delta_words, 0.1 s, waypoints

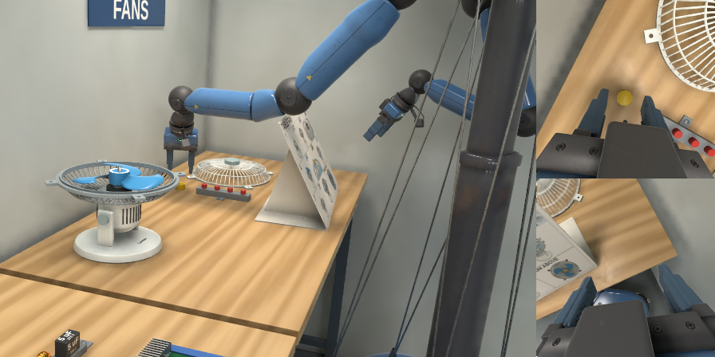R 374 350 1870, -48 83 29, 51 0 86, 94. L -223 460 1678, -3 95 31, 100 0 9, 50. Base. Camera 1376, 2 27 96, 100 -8 0

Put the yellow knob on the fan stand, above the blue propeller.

R right 0 tipaway 0 L right 2 down 41 B501500500
